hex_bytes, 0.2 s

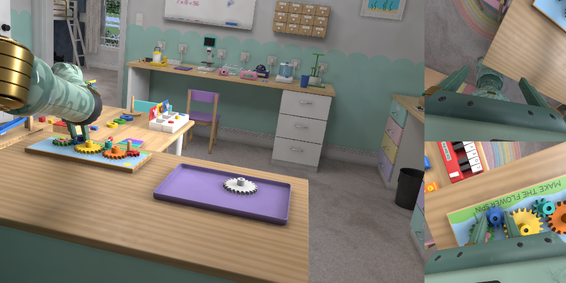R -378 410 1246, 11 94 32, 95 -1 -31, 36. L -612 176 931, 0 100 0, 100 0 4, 110. Base. Camera 456, 3 29 96, 99 -11 0

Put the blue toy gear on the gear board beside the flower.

84480B75A800800800AC0800800800800800800000800800800
